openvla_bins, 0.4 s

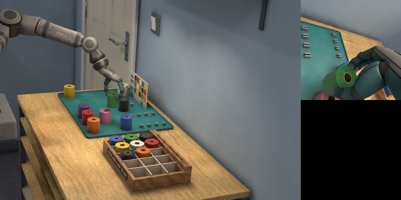R -146 -20 1977, -7 93 35, 89 21 -40, 41, tips 13 11 104, 18 65 105, 4 65 105. Base. Camera 803, 7 -93 -35

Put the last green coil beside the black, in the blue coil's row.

146 151 56 128 128 128 85 128 128 128 128 128 128 128 128 128 128 128 128
